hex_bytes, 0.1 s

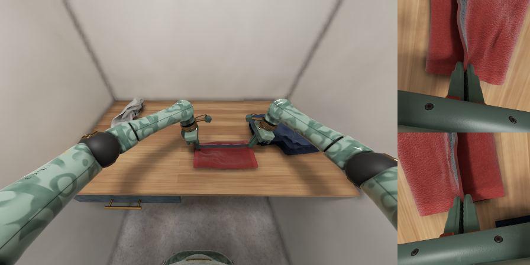R 256 508 412, -27 96 -4, 0 4 100, 3. L -4 509 403, 27 96 -7, -1 -7 -100, 3. Base. Head 0 46. Camera 1368, 0 72 70, 100 0 0

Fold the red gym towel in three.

7F28378368197F6800FFC7F27CD8347E78017FCFEE800800800800800
